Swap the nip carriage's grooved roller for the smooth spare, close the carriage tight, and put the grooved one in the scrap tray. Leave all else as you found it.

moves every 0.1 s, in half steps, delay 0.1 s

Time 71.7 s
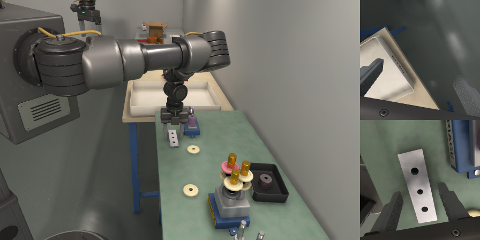C531 R501652467500600500599500512056e524547423 L397573554500600500419500558110e341493528

R500506500
hold
R500500500500500500460
R500500500500500500460
R500500500500500500460
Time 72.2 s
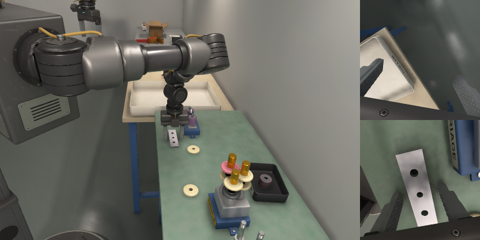C531 R501654466500600500599500513052e524548423 L397573554500600500419500558110e341493528

R500500500500500500463
hold
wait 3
R500480500
R502458502
R508426512
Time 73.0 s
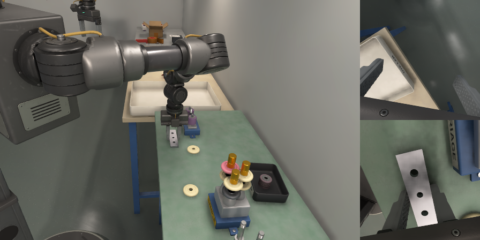C531 R501653466500600500599500513034e524548423 L397573554500600500419500558110e341493528

R516408524
R530406543
R541416558
R552432572
R557444579
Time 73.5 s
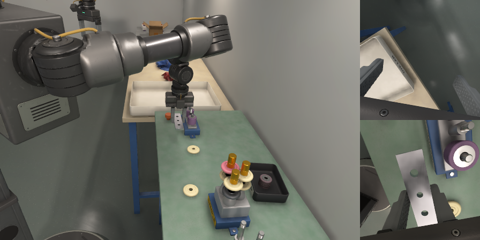C531 R506634474500600500599500513034e523535423 L396573553500600500419500558110e341493528

R557462581
R552476574
R537496550
R521508527
R508512510
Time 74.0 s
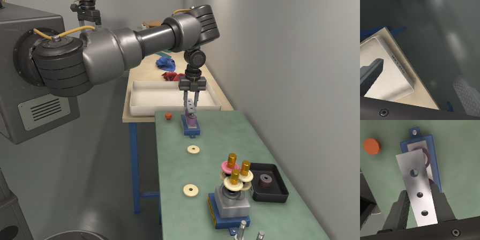C531 R519625491500600500599500513034e515532434 L397573554500600500419500558110e341493528

hold
hold
hold
hold
R500508500
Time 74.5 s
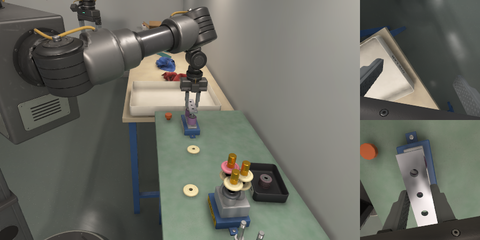C531 R520627492500600500599500513034e514533435 L397573554500600500419500558110e341493528

R500518500
R500526500
R500526500
R500524500
R500522500
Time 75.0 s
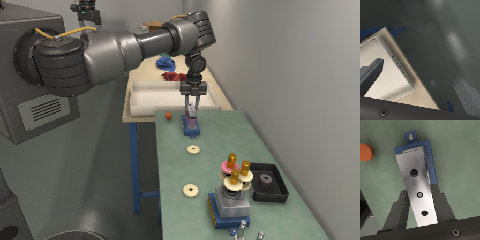C531 R520632493500600500599500513034e513536436 L397573554500600500419500558110e341493528

R500514500
hold
hold
R498500498500500500522
hold
hold
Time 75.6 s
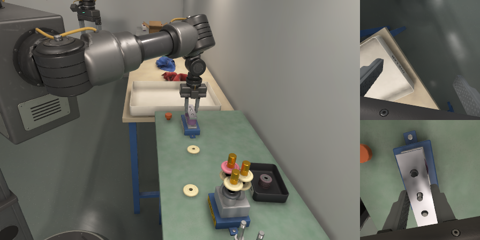C531 R520634493500600500599500513035e513538437 L397573554500600500419500558110e341493528

R500500500
R500498500
R500484500
R498470502
R486466509500492500500
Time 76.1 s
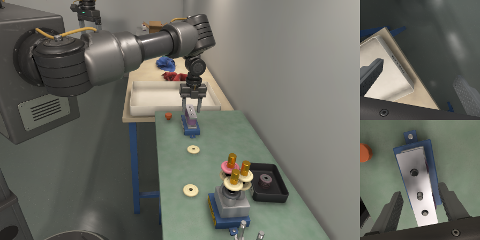C531 R520633492500600500599500513056e513538436 L397573554500600500419500558110e341493528

R470472516500482500500e483474515
R449478528500470500500e470474526
R437484536500464500500
R430496541500462500500
R430506541500462500500
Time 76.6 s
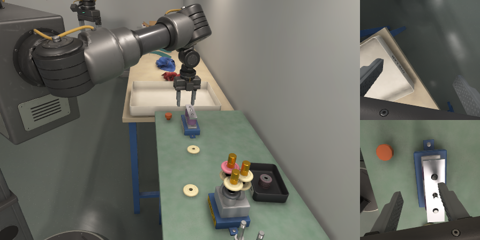C531 R511627497500600500596500530056e509532440 L397573554500600500419500558110e341493528

R435522538500460500500
R440538534500460500500
R454554527500460500500
R465566519500464500500
R481562510500470500500e482554517
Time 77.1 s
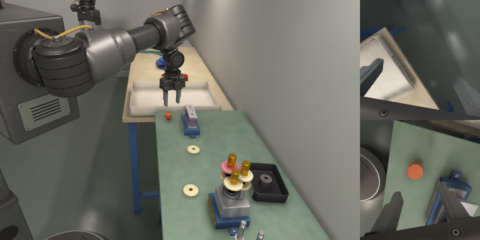C531 R496633506500600500581500559056e497536450 L396573554500600500419500558110e341493528

R491552502500480500500e490546508
R500530500502490500500
hold
hold
R498498500500500500500
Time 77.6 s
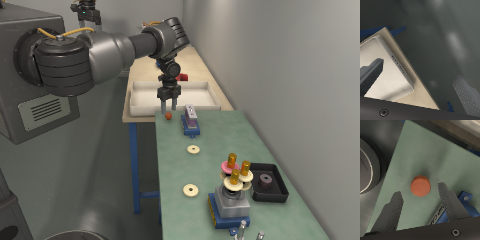C531 R494644508500600500571500571056e495544452 L397573554500600500419500558110e341493528

hold
R500508502
R502524502
R500538502
R500542502e491546504
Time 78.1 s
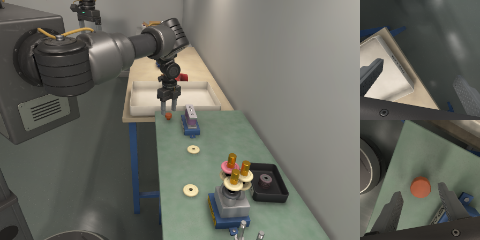C531 R494645508500600500570500571056e494546453 L397573554500600500419500558110e341493528

R500534502
R500518500
hold
hold
R500500498500500500460
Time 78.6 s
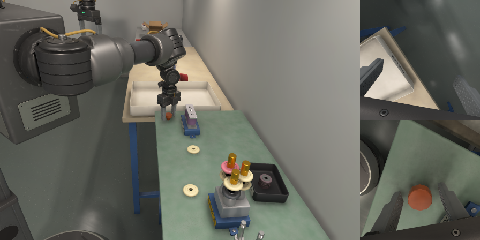C531 R494652508500600500570500571056e493552453 L397573554500600500419500558110e341493528

R500500500500500500460
R500500500500500500460
R500500500500500500460
hold
hold
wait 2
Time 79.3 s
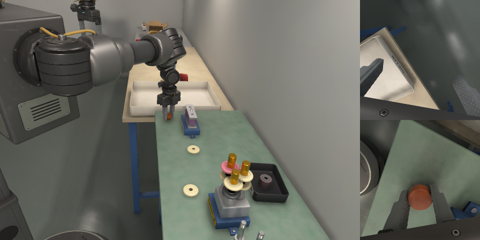C531 R494652508500600500570500571032e493552453 L397573554500600500419500558110e341493528

R500480500500496500500
R504460499500492500500
R514436493500480500500
R524428484500470500500
R535426477500462500500
R545432472500462500500
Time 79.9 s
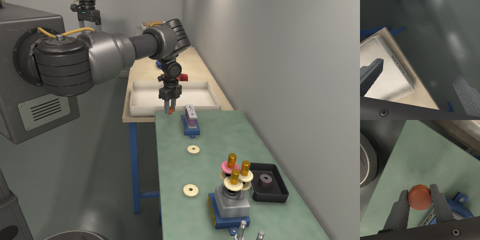C531 R496642507500600500562500579032e497543451 L396573554500600500419500558110e341493528

R554438468500460500500
R556444465498462502500e541458461
R561448464498462502500e539466461
R561454464500462500500
R561466464500464500500
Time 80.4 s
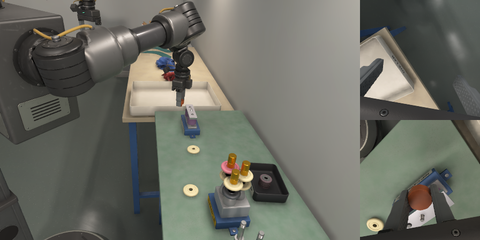C531 R508627499500600500533500594032e506531442 L397573554500600500419500558110e341493528

R554482466500468500500
R537502477498478500500
R520514490500488500500
R507516497500494500500
hold
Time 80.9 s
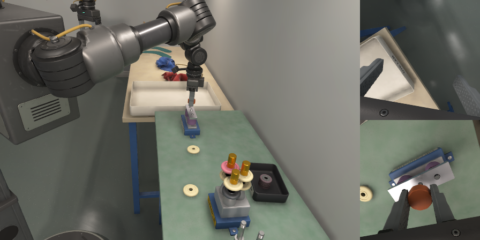C531 R519624493500600500510500599032e511527437 L397573553500600500419500558110e341493528

hold
hold
R498506500
R498514500
R498520500
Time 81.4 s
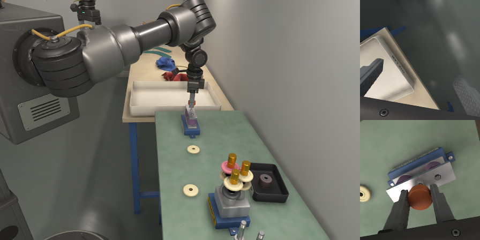C531 R520625493500600500509500600032e512528436 L397573554500600500419500558110e341493528

R500520500
R500514500
hold
hold
hold
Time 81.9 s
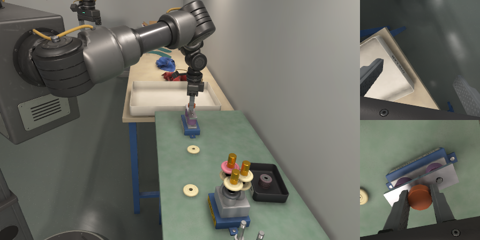C531 R520629493500600500510500600032e512530437 L397573554500600500419500558110e341493528

R498500500500546500500
R498500500500592500500
R498500500500622500500
R498500500500624500500
R498500500500626500500
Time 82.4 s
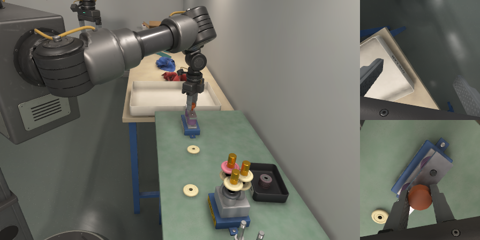C531 R520629493500600500563500578032e513533436 L397573554500600500419500558110e341493528

R498500500500626500500
R498500500500628500500
R498500500500624500500e502514498
R498500500500626500500e500504500
R498500500500626500500e500500500
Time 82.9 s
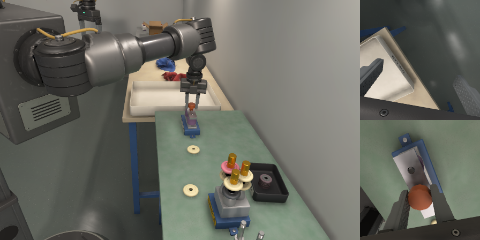C531 R520629493500600500599500485032e515539435 L397573554500600500419500558110e341493528

R498500500500626500500e500498500
R498500500500624500500e498498502
R498500500500624500500
R498500500500624500500e500502500
R498500500500626500500e500500500
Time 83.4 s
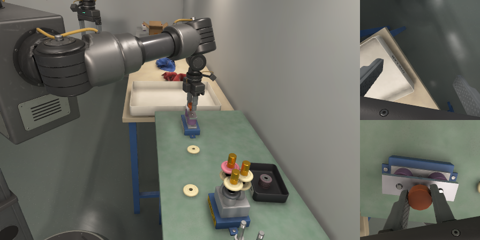C531 R520629493500600500536500407032e515539435 L397573554500600500419500558110e341493528

R498500500500624500500e500498500
R498500502500626500500e498498502
R498500502500626500500
R498500502500626500500e502502500
R498500502500624500500e502496500
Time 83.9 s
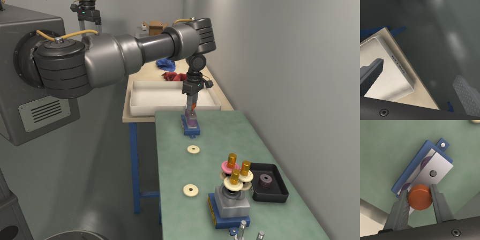C531 R520629493500600500437500422032e515540435 L397573554500600500419500558110e341494528

R498500502500624500500e502496500
R498500502500626500500e502500500
R498500502500624500500e498502502
R498500502500626500500e502500500
R498500502500626500500e498500502
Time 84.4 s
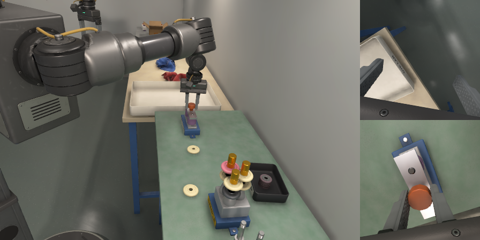C531 R520629493500600500401500514032e514539435 L397573553500600500419500558110e341493528

R498500502500618500511
R498500502500582500500
R500500500500534500500
R502500498500466500500
R500500498500414500500e498478502
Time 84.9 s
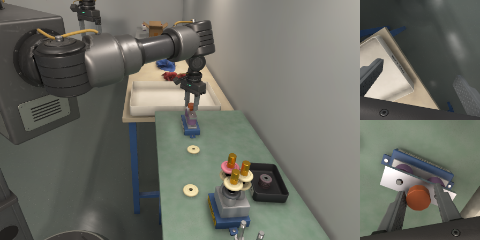C531 R519629493500600500430500571043e515541435 L396573554500600500419500558110e341493528

R500498500500384500500
R500498500500376500500
R500500500500376500500
R500500500500374500500e493470503
R500500500500376500500e496478501
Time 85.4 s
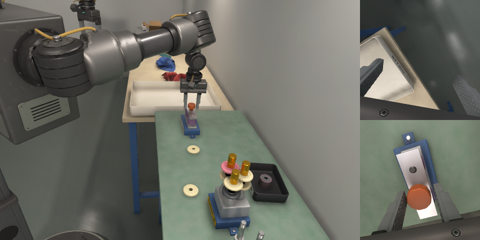C531 R519629493500600500401500483043e513536436 L396573554500600500419500558110e341493528

R500498500500374500500e498492502
R500500498500376500500
R500500498500376500500e500500500
R500500500500376500500e500502500
R500498500500376500500e502504498
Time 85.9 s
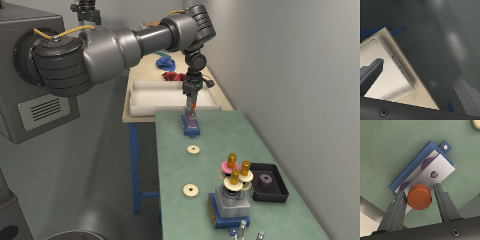C531 R519629493500600500465500406043e513533437 L397573554500600500419500558110e341493528

R500498498500376500500
R500500498500376500500e500498500
R500500500500374500500e502506498
R500500500500376500500e502508498
R500500500500376500500
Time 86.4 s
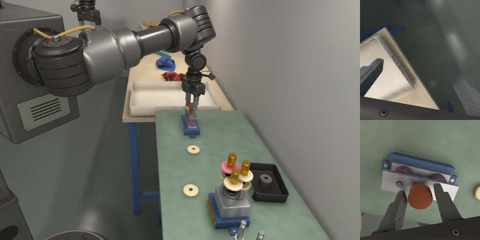C531 R520629493500600500563500423043e513533436 L396573554500600500419500558110e341493528

R500500500500376500500e500494498
R500498500500376500500e500500500
R500498500500376500500e502504498
R500500500500376500500e500500500
R502500498500374500500e500498500
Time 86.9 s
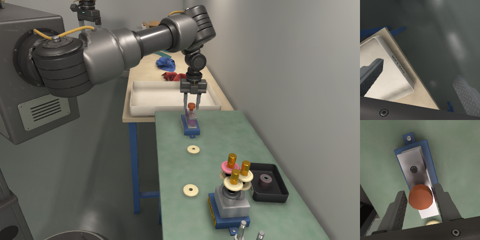C531 R519629493500600500599500516043e513533436 L397573554500600500419500558110e341493528

R500500498500376500500e500500500
R500498500500374500500
R500500500500376500500e495488503
R500498500500382500460
R498500500500420500460
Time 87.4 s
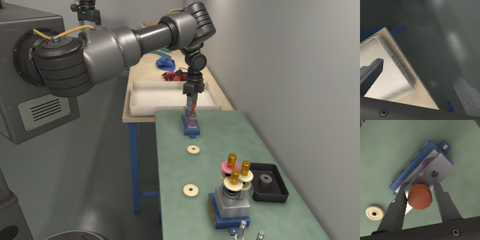C531 R520629493500600500536500593043e512531437 L397573554500600500419500558110e341493528

R500500500500460500460
R500500500500488500467
hold
hold
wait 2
R500500500500546500500
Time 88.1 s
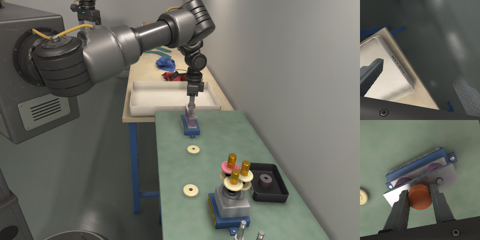C531 R520629493500600500510500600032e511529437 L397573554500600500419500558110e341493528

R500500500500592500500
R500500500500622500500
R500500500500624500500
R500500500500624500500
R500500500500624500500
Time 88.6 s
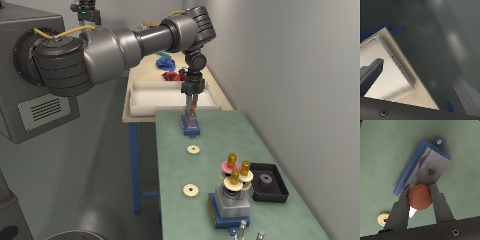C531 R520629493500600500571500570032e513534436 L397573554500600500419500558110e341493528

R500500500500626500500
R500500500500626500500e507516495
R500500500502626500500
R500500500500624500500e502500498
R500500500500624500500
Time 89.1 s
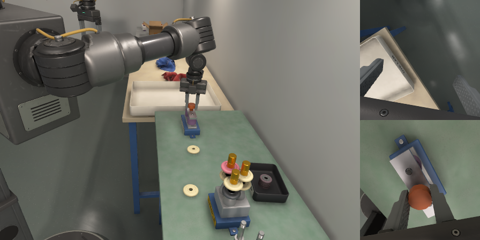C531 R520629493500600500597500474032e514539435 L397573554500600500419500558110e341493528

R498500500500624500500e500500500
R498500500500626500500e502494498
R498500500500626500500
R498500500500624500500e502500498
R498500500500624500500e500498500
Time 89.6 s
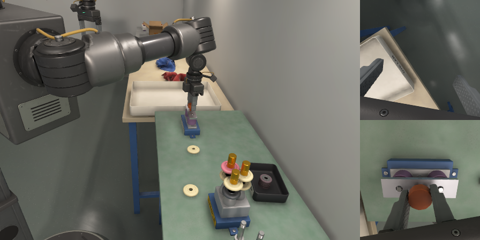C531 R520629493500600500526500403032e514539435 L397573554500600500419500558110e341493528

R498500500500624500500e500500500
R498500500500626500500e502502498
R498500500500626500500e502500498
R500500500500624500500e500500500
R500500500500624500500e500500500
